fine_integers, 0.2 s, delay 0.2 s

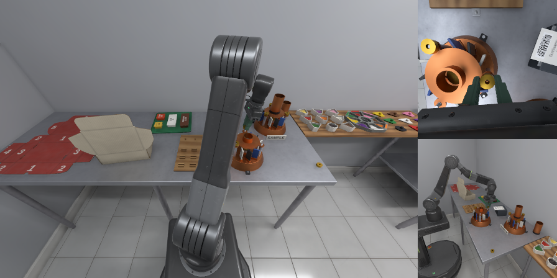R 529 -270 157, 0 18 -98, 100 -1 0, 25. Base. Head -6 42. Camera -85 -10 646, 74 -7 -67, -10 -99 0
52923,-26955,15668,-21429,-21171,-1928,2537,0,0,0,-1012,7376

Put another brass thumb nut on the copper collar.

52895,-26963,14543,-21424,-21165,-1925,2193,1,1,0,-1019,7378
